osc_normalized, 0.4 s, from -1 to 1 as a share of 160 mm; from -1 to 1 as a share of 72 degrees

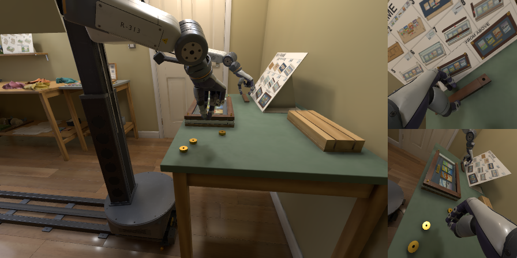R 362 -384 903, 0 0 -100, 54 84 0, 0, tips 15 45 122, 24 51 125, 5 51 126, -10 42 61, -22 40 55. L 683 178 843, 0 0 -100, -98 21 0, 32, tips 15 -23 124, 24 -70 125, 6 -71 125, -10 -40 66, -21 -39 59. Base. Camera 299 -889 1078, 5 92 -40, 100 -6 -3

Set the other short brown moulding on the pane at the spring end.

[0.000, 0.000, 0.000, 0.000, 0.000, 0.000, 1.00, 0.000, 0.000, 0.000, 0.000, 0.000, 0.000, 0.000, 0.000, 0.000, 0.000, 0.000, 0.000, 0.000, 0.000, 0.000, 0.003, -0.006, -0.150, 0.000, 0.000, 0.000, 0.32, 0.000, 0.000, 0.000, 0.000, 0.000, 0.000, 0.000, 0.000, 0.000, 0.000, 0.000, 0.000, 0.000, 0.000, 0.000, 0.000, 0.000, 0.000]
